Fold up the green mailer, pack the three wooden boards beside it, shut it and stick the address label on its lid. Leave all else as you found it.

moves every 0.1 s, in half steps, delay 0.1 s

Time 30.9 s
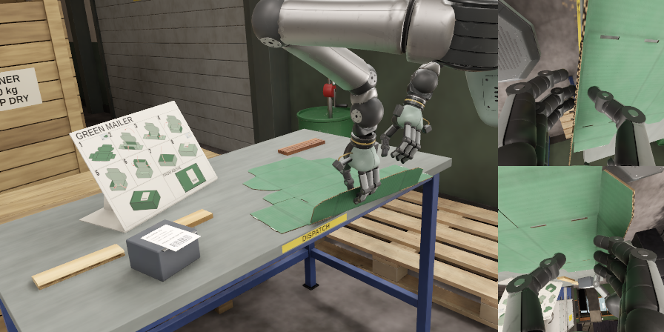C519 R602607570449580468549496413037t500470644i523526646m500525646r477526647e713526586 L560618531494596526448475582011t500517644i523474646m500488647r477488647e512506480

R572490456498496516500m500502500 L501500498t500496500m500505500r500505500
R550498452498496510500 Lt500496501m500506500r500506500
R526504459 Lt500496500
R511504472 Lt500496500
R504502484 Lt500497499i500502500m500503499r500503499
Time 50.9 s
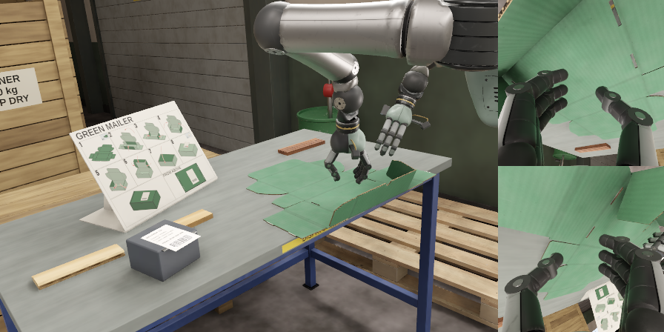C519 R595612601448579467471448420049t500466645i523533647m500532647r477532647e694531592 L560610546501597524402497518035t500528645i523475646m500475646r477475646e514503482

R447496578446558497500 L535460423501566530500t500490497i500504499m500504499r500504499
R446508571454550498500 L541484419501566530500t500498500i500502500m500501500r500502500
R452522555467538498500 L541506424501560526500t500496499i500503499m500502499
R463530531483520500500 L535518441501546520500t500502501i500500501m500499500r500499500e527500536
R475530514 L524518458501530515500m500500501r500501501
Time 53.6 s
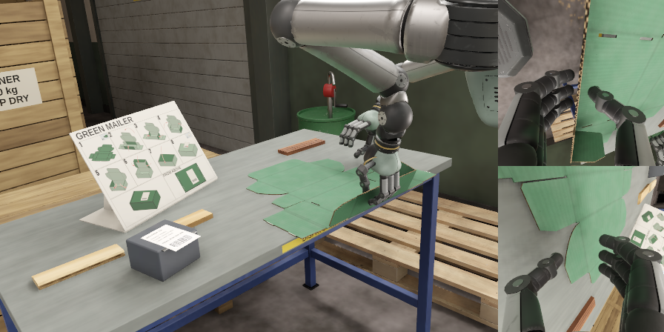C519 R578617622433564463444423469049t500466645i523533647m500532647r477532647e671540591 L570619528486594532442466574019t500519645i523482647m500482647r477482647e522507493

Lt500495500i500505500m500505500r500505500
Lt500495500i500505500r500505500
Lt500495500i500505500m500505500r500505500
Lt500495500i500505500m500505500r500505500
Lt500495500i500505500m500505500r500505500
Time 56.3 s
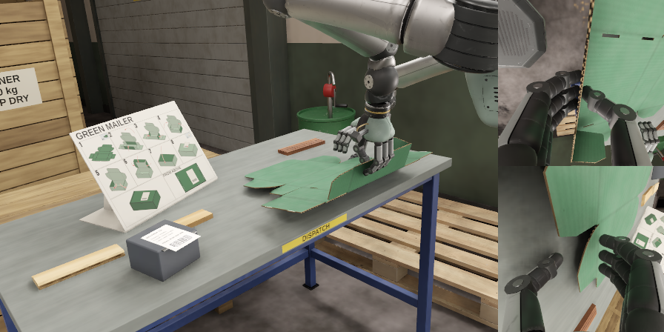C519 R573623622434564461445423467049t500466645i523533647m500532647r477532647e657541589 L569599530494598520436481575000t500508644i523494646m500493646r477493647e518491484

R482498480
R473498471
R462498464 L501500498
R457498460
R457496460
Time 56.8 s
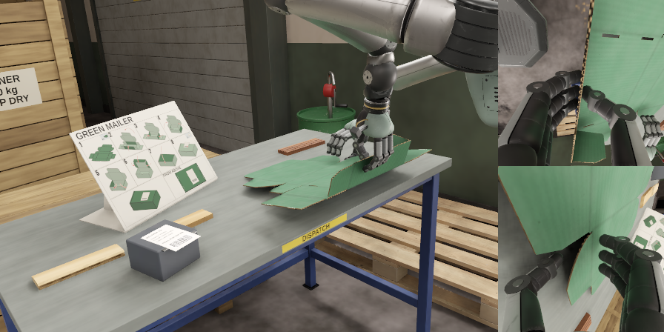C519 R564623616434564461445423467049t500466645i523533647m500532647r477532647e656543588 L569599530494598519436482575000t500508644i523494646m500493646r477493647e518491484

R459496461
R463498463500500500500
R469498469
R478498475
R490496488
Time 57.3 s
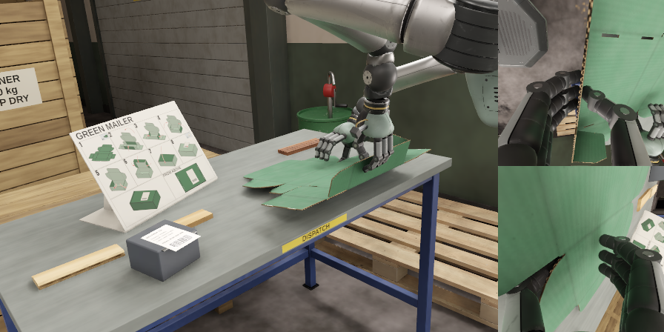C519 R555623608434564461445424467049t500465645i523533647m500532647r477532647e653545586 L568599530494598519436482575000t500508644i523494646m500493646r477493647e518491484

hold
hold
R501498496
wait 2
R502496494
R505496493
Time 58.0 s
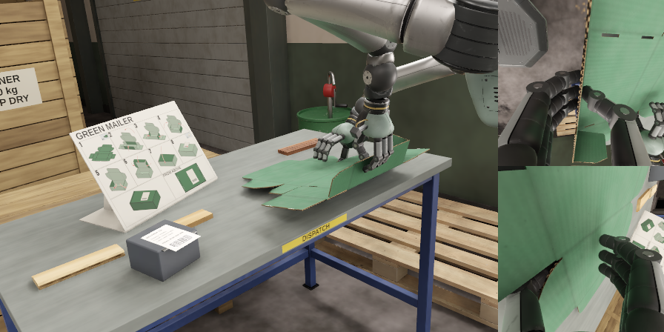C519 R554623607434564461445423467049t500465645i523533647m500532647r477532647e653545586 L569599530494598519436482575000t500508644i523494646m500493646r477493647e518491484

R504496495
hold
hold
hold
L502512494504500501500
L505526493505500504500
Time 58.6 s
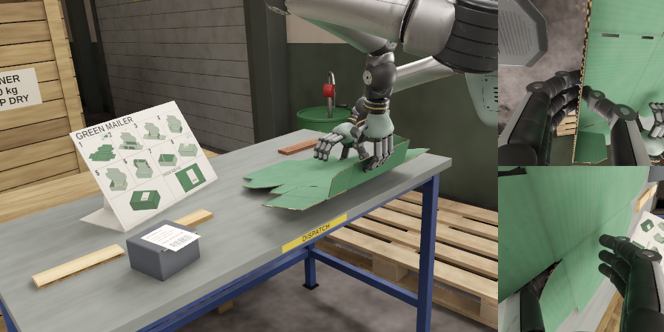C519 R554623607434564461445423467049t500465645i523533647m500532647r477532647e654545586 L569599530494598520436481575000t500508644i523494646m500493646r477493647e518492484

L508542490508500507500
L509552488510500508500
L509560486512500509500
L507558486512500509500e518548532
L507548488510500508500e519534529
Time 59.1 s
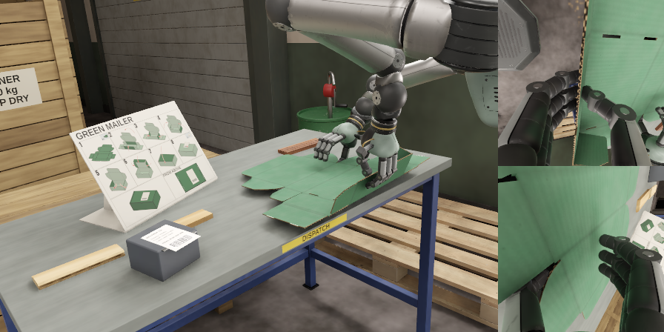C519 R554623607434564461445423467049t500465645i523533647m500532647r477532647e654545586 L570613528488595528438471573000t500508644i523494647m500493646r477493647e522503492

L505532491506500507500t500480489i500513494m500512494r500513494e513526518
L502516494503500503500t500493497i500504498m500504498r500504498
L501504496t500501500i500500499m500499500r500499500
Li500499500
hold
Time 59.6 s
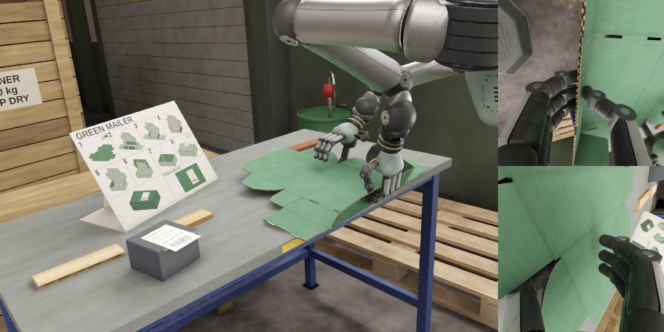C519 R554623607434564461445423467049t500465645i523533647m500532647r477532647e654545586 L571619527485594532439466571000t500509645i523492647m500492647r477492647e524507494

Lt500500499i500499500m500499500r500499500
Lt500502500i500498500m500497500r500497500
Lt500507499i500493499m500493499r500493499
Lt500512500i500491499m500491499r500491499
Rt500500499 Lt500509500i500492500m500492500r500492500
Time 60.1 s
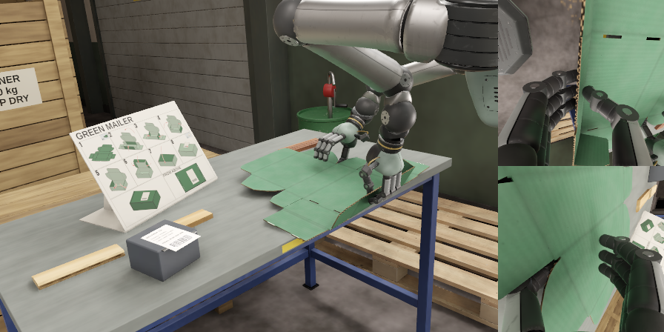C519 R554623607434564461445423467049t500465645i523533647m500532647r477532647e654545586 L571619527485594532439466571008t500513644i523487646m500487646r477487646e524507495

hold
hold
L501496496t500502500i500498500m500498500r500498500
L501484498t500505500i500494500m500495500r500495500
L500468500t500508500i500491500m500492500r500492500
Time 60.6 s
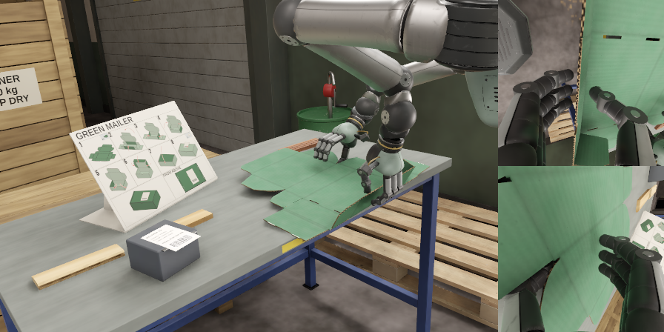C519 R554623607434564461445423467049t500465644i523533647m500532647r477532647e654545586 L571618527485594532439466571025t500522644i523480647m500479646r477479646e524505494

Rt500501501 L499450504500492496500t500511500i500489500m500490500r500490500
L495440507499484491500t500512500i500489500m500489500r500489500
L491448518497470484500t500512500i500489500m500488500r500488500
L485464529498456476500t500512500i500489500m500488500r500488500
L482476536498448471500t500511500i500490500m500490500r500490500
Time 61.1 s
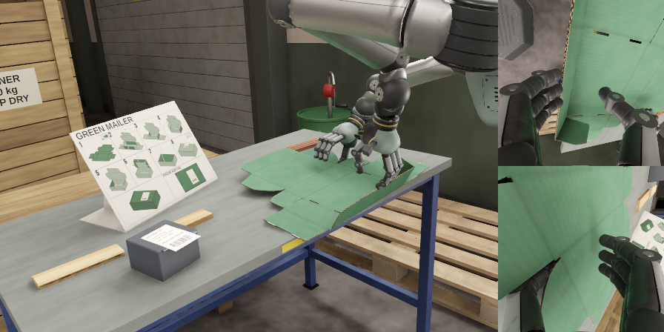C519 R555623607434564461445423467049t500465645i523533647m500532647r477532647e654545586 L569605531490596528421475556056t500537645i523463647m500463647r477463647e519497487

L482482538497444469500e471504464
L479484539497442469500
Rt500499500i500501500m500502500r500502500 L478486541499446470500i500499500
R501496496499500504500t500497500i500503500m500503500r500503500 L471496545499456474500
R501494496495500507500t500498500i500501500m500501500r500501500 L464508551498468482500
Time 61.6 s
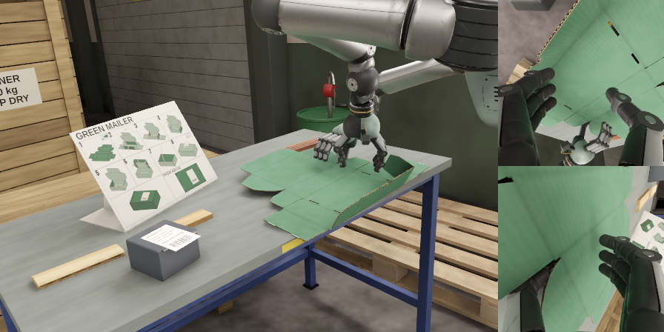C519 R554622607434563460446423467051t500465645i523534647m500534647r477534647e654545586 L563602543505597523401502510069t500545645i523457647m500457647r477457647e512501479

R501492496495500507500t500495500i500504500m500504500r500504500 L458526555499482491500
R501492496495500507500t500497500i500501500m500502500r500502500 L459544553e506530517
R503492497495500507500t500494500i500504500m500505500r500505500 L468562541e511536523
R503492497495500509500t500497500i500502500m500502500r500502500 L474574529500500500500e511546523
R501492496496500509500t500494499i500505500m500504500r500504500e496504499 L484570515
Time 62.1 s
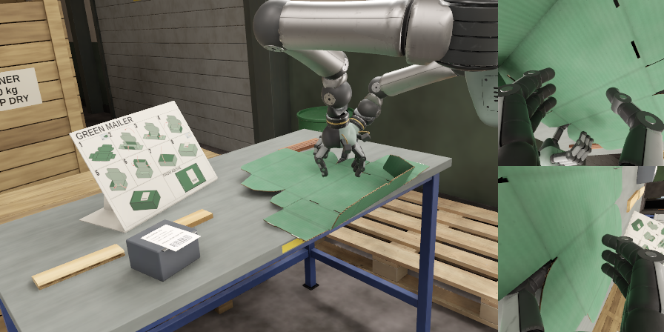C519 R554621607429557457451418471061t500459645i523537647m500538647r477538647e655546586 L553615556507597522400507501069t500545645i523457647m500457647r477457647e514510483

R500492496496500509500t500496499i500503500m500502500r500502500e498506499 L491560507502500501500
R501492496495500507500t500494499i500505500m500505500r500505500 L497548501
R503490497495500507500t500497500i500503500m500503500r500503500 L501538498
R503490497495500509500t500494500i500505500m500505500r500505500 L501526496
R501490498495500507500t500494500i500505500m500505500r500505500 L501520496
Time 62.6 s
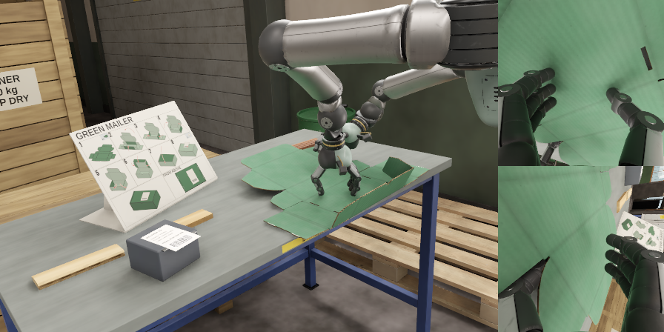C519 R555620607425549455458413475074t500451644i523543647m500543647r477543647e656548586 L552627558507597523400507501070t500545644i523457646m500457647r477457647e515518485

R501494498499500504500t500496500 Lt500500501
R501496498m500503500
Rt500500501 Lt500499501
Ri500501500r500501500
R499496497502500501500t500499501i500503500m500502500r500503500
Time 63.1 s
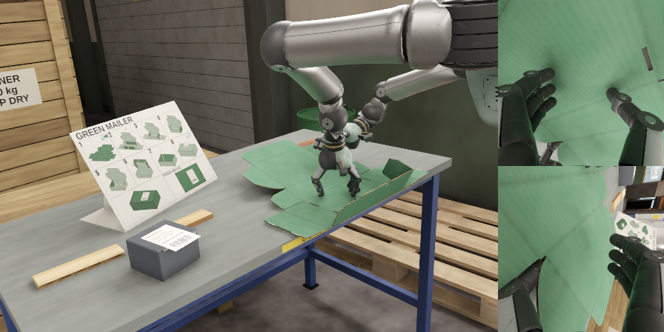C519 R555619607424547455460412476081t500448645i523546647m500547647r477546647e656548585 L552627558506597523400506501070t500545645i523457646m500457647r477457647e515519485

R496486494508496507500m500503500 L502516494
R494476487516490519500t500499500 L502518494
R503470482523486530500t500499500i500504500m500504500r500504500 L502518494t500499501
R517472477526482538500t500502500i500502500m500502500r500502500 Li500499501
R529478474530476545500t500500501i500505500m500504500r500505500
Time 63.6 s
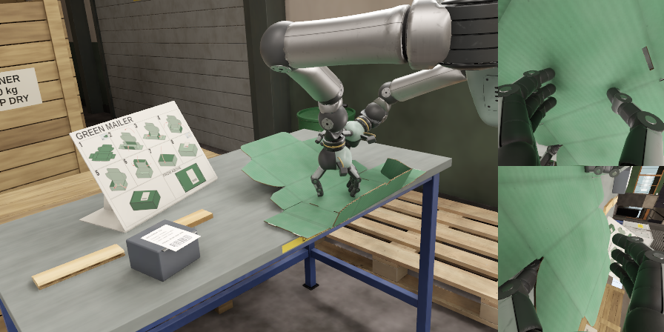C519 R556614604420538454481411459090t500443644i523551647m500551647r477551647e666551586 L552627558506597523400506500071t500546645i523458646m500457647r477457647e516519485

R534482472535470549500t500502501i500502500m500502500r500502500 Lt500498501
R531484475530474541500t500500501i500505500m500505500r500505500
R525484478523478530500t500503501i500502500m500502500r500502500 Lt500497501
R525486479519480524500t500500501i500504500m500505500r500505500 Li500498501
R525488479517480523500t500503500i500502499m500502499r500502499
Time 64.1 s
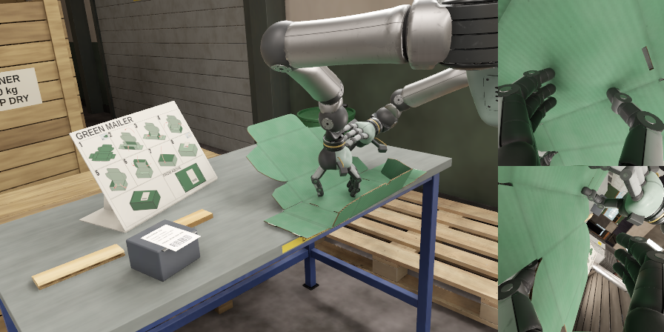C519 R564610598421523443524425438098t500439645i523555647m500555647r477555647e672551587 L552627558506597523400506501070t500545645i523457646m500457647r477457647e516519486

R527490478516478521500t500499500i500505499m500505499r500505499 Lt500497501
R527494480516478519500t500502501i500502500m500502500r500502500
R527498480515478516500t500498500i500505500m500504500r500504500
R526500482516476514500t500502501i500501500m500501500r500500501 Li500499502
R526502482515474510500t500499501i500503500m500503500r500503500
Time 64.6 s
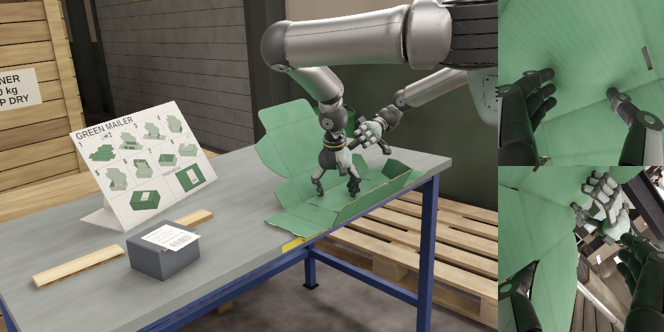C519 R571608593431519430550443435107t500435644i523560646m500560647r477560647e670547589 L552627558506597523400505501069t500545645i523457646m500457647r477457647e516518486

R525504484515474510500t500502501i500501500m500501500r500501500
R525506486514476507500t500499501i500504500m500504500r500504500
R524506488515476506500t500503502i500501500m500501500r500502500 Li500499501
R523508489514474503500t500500502i500504500m500504500r500504500
R522508491512474502500t500503502i500501500m500502500r500501500
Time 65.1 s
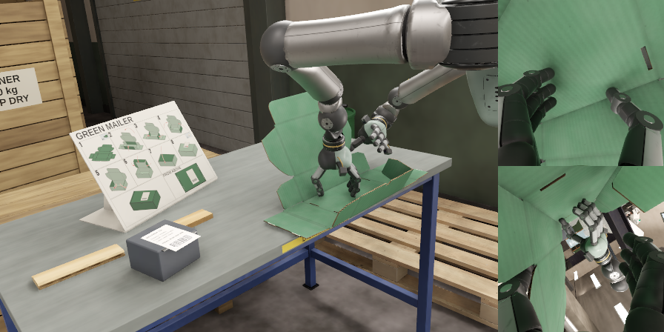C519 R579610589449526418571458443119t500428644i523564647m500564647r477565647e662541590 L552627558506597523400506502069t500545645i523457647m500457647r477457647e516518485

R520506492513476500500t500501502i500504500m500505500r500504500
R520506492513478500500t500505502i500502500m500502500r500502500 Lt500498500
R519508490513482499500t500503502i500505500m500504500r500504500
R518510487513486499500t500507503i500502500m500501500r500502500 Li500499500
R514510486513490499500t500505503i500504500m500504500r500504500
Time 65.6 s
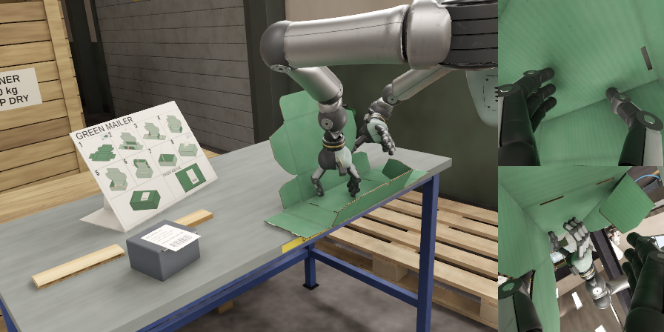C519 R583611588462535414580466451126t500424643i523569646m500569647r477569647e657535590 L552627558506597523400506502069t500544645i523456647m500457647r477457647e515518485

R512512485513492499500t500508504i500501500m500501500r500501500
R512512485513494499500t500506504i500504500m500504500r500504500 Li500500501
R513512483513496499500t500509504i500501500m500501500r500501500
R511512483511498500500t500507503i500504499m500504499r500504499
R509510482511500500500t500508503i500502500m500502500r500502500 Li500501501
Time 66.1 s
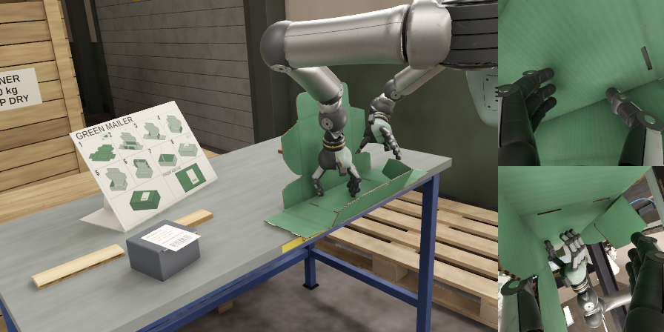C519 R586614585465545418583474451126t500425645i523573646m500573646r477573646e660528592 L552627558506597523400506502069t500544645i523456646m500457647r477457647e516518486

R509510482511502498500t500504501i500505498m500505498r500505498
R508510484510502497500t500507503i500500501m500500501r500500501
R509510486510502497500t500504502i500502499m500503499r500502499
R509512486509500499500t500508503i500499500m500499500r500499500
R509512486509498499500t500506502i500503498m500503498r500503498
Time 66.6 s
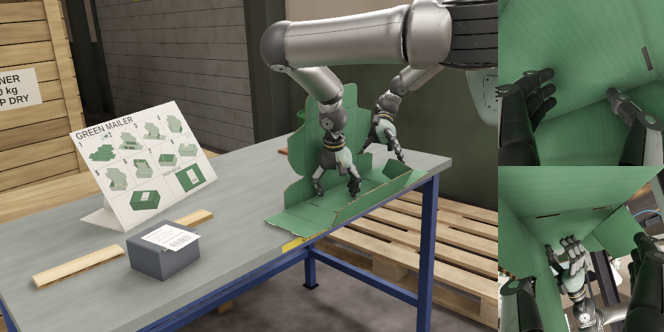C519 R587615582462552424583482447126t500422644i523576645m500577645r477576646e666523594 L552627558506597523400506502069t500545645i523457646m500457647r477457647e515519485

R509512488509498499500t500509504i500500499m500499500r500500499
R509514488509498499500t500506502i500503498m500503498r500503498 Lt500498501
R509514488509500499500t500508504i500501500m500501500r500501500e510506502
R509514488509500499500t500505502i500504498m500504498r500504498e513508500
R511516489509500499500t500507503i500501500m500501500r500501500e508502501
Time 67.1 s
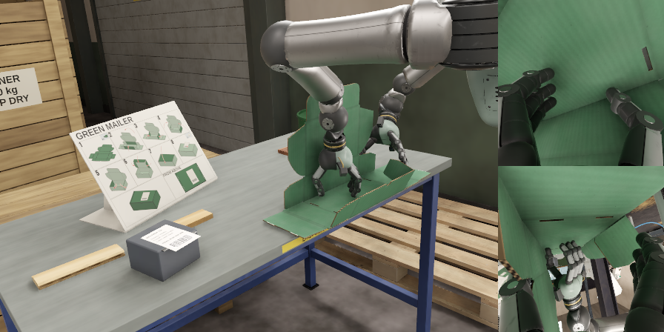C519 R588617581461558429583490446126t500421643i523579644m500579644r477579644e669522594 L552627558506597523400506502069t500544645i523457646m500457647r477457647e516519485

R509516488509500499500t500503500i500504497m500504497r500504497e506498500
R509516488508502501500t500507503i500499500m500499500r500499500e513502500 Lt500499500
R509516486508502501500t500504501i500503498m500502498r500503498e514508503
R509516488509502499500t500505502i500502499r500502499e513506500 Li500501501
R507518488509502499500t500501500i500505497m500505497r500505497e511508500
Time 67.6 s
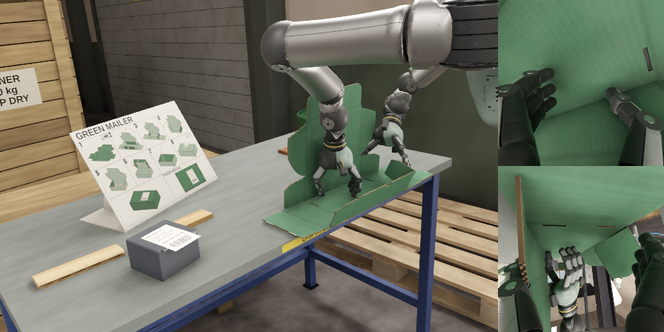C519 R589620579457564436583499444126t500418640i523582642m500582642r477582642e674521595 L552627558506597523400506502069t500544645i523457646m500457647r477457647e516519485

R507516488507502498500t500497498i500508495m500508495r500508495e513512499
R506514489503502497500t500493495i500510493m500511493r500510493e508508496
Rt500490492i500512492m500512492r500512492 Lt500500501i500501502
R502506494t500487489i500513492m500513492r500513492
Rt500487488i500510493m500510493r500510493
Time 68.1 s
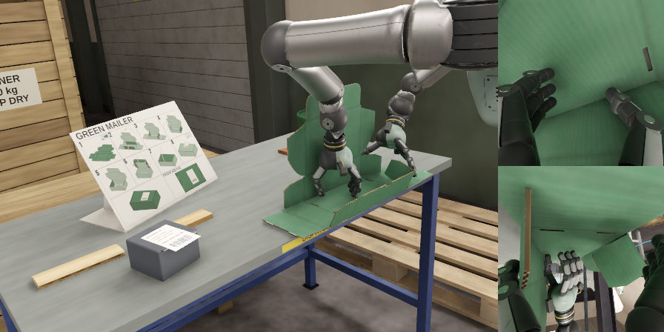C519 R590621578457565438582500443126t500406631i523597632m500597633r477597633e677522595 L552627558506597523400506502069t500544645i523457647m500457647r477457647e516519485

Rt500489490
Rt500493493 Lt500501500i500502501
hold
hold
Rt500494494
Rt500493494 Li500502500
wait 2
R500508494505502504500 Lt500501501
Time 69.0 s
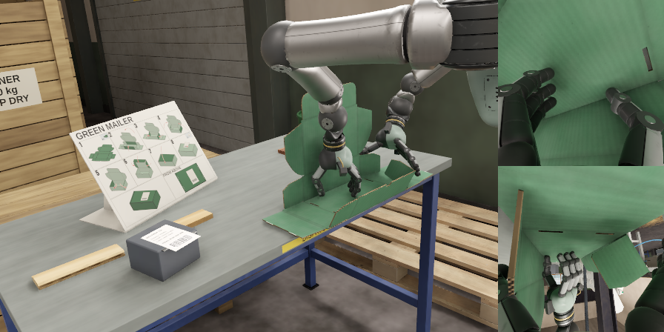C519 R590622578457566438582500443126t500399626i523600630m500602629r477602629e676522595 L552627558506597523400506502069t500544645i523457647m500457647r477457647e516519486

R502514490510506508500e526514499
R504518484515508510500e542522496 Lt500502501
R505522481519510511500
R504524478517512511500t500495495
R500522477513514511500 Li500502501
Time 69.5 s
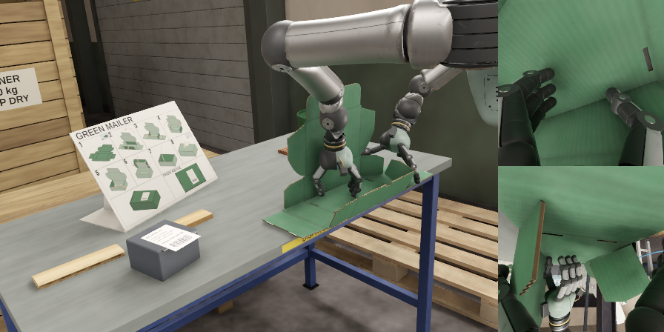C519 R591625576448569450578515439126t500398625i523600630m500602629r477602629e687526594 L552627558506597523400506502069t500544645i523457646m500457647r477457647e516519486

R492512476507520509500
R487508472500522506500t500496496
R484502475492518505500i500501499
R484496479482510504500
R481490487475508504500
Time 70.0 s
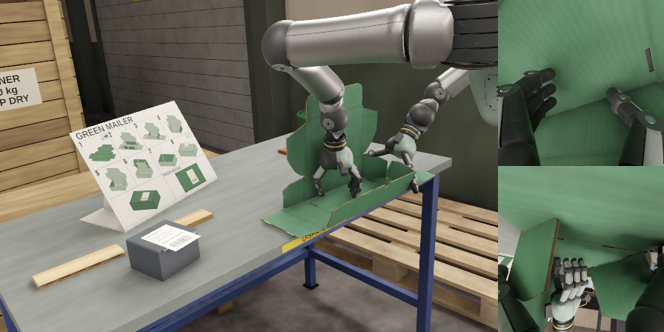C519 R589626572436565460566519427126t500398625i523602629m500602629r477603628e693530592 L552627557506597523400506502070t500545645i523458646m500457647r477457647e516519486

R483486489473506505500t500497496i500501499
R485482494471504504500 Li500500501
R489480496471502504500
R493482495477500504500t500496496
R495486496484500503500 Lt500500501i500499501
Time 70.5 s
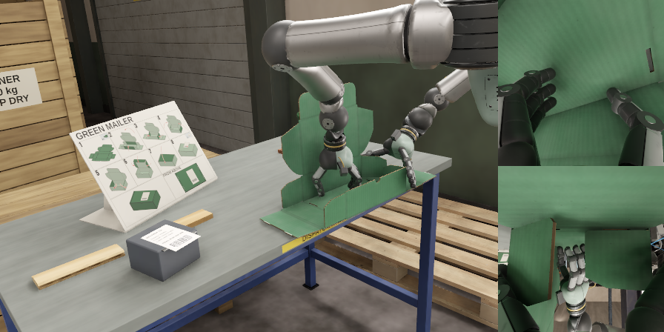C519 R587622571432551447563503422126t500399626i523601629m500602629r477602629e693534591 L552627557506597523400506502070t500545645i523458646m500457647r477457647e516519486

R497490497
hold
R496496499500498500500
Rt500497498i500498502m500498502
Rt500498499i500494504m500494504
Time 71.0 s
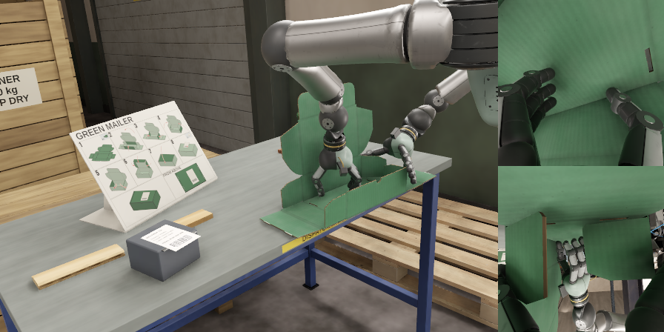C519 R587621571432547444563499422126t500399626i523601629m500602629r477602629e693535591 L552627557506597523400506502069t500544645i523457646m500457647r477457647e516518486

Ri500490506m500490506 Li500499501
Rt500501500i500494504m500494504
Rt500506505i500503499m500503498r500498502
Ri500505497m500505497
Rt500506505i500502499m500501499r500496503 Lt500501500
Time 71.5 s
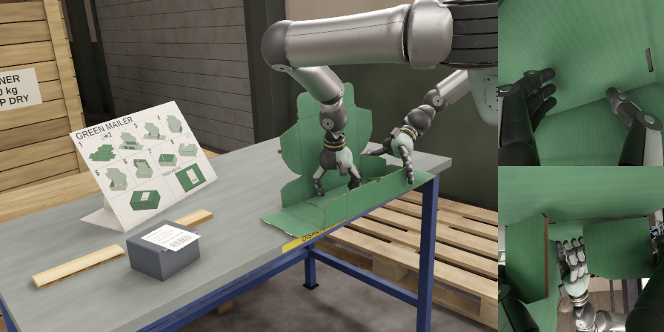C519 R587621571432547444563499422126t500399626i523597633m500599631r477601629e693535591 L552627557506597523400506502069t500544645i523457646m500457647r477457647e516518486

Rt500504503m500498501
hold
Rr500498501
hold
Lt500501501i500498501
hold
R496500494502500501500t500501501
